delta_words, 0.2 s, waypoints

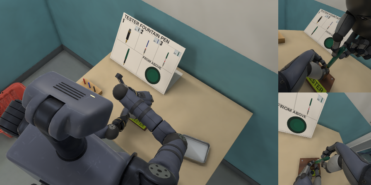R 16 1131 634, 0 100 0, 94 0 33, 7, tips 16 38 122, 23 59 124, 6 62 125, -9 40 63, -21 39 57. L 11 1209 634, 84 50 23, 26 1 -97, 0, tips 15 -39 123, 16 -56 125, 7 -45 63, -10 -43 56, -22 -42 51. Base. Camera 1274, 0 85 53, 100 0 0

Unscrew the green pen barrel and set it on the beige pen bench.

R near 1 ccw 3 close 7t500506498i499497499m500496498r500500498l500500498 L right 2 near 1 tipaway 0t510467482i508535479m500500500r500500500l500500500 B500500500
